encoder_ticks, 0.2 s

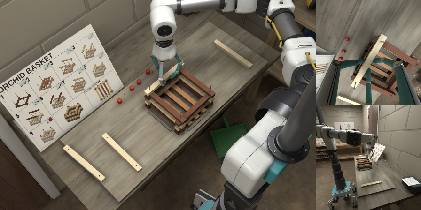R joints 80 45 -86 98 -97 90 52, 495 -158 130, -3 -1 -100, -100 0 3, 30, tips 0 -20 199, 19 12 200, -19 12 200. Torso joints 460. Base. Camera -75 430 1264, 38 -36 -85, -70 -71 -1
2958,2562,1071,3160,944,3068,2644,30,0,-20,199,19,12,200,-19,12,200,460,0,0,2048

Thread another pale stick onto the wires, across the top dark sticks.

2959,2565,1071,3167,945,3070,2647,39,0,-26,199,24,14,200,-25,14,200,460,0,0,2048
